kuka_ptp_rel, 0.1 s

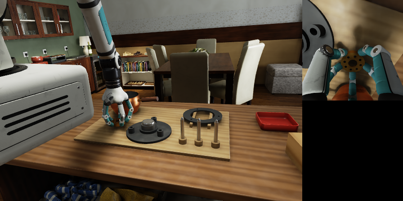R joints -24 57 92 0 30 -38, 572 227 42, 0 0 -100, 47 88 0, 52, tips 0 -34 146, 33 -11 146, 20 28 146, -20 27 146, -32 -11 146. Torso joints 856. Base. Camera -24 -320 393, 80 50 -32, 51 -86 -7

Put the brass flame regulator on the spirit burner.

PTP_REL {A1 0.17, A2 -1.99, A3 1.14, A4 0.00, A5 0.85, A6 -0.16}
GRIP(37.2)
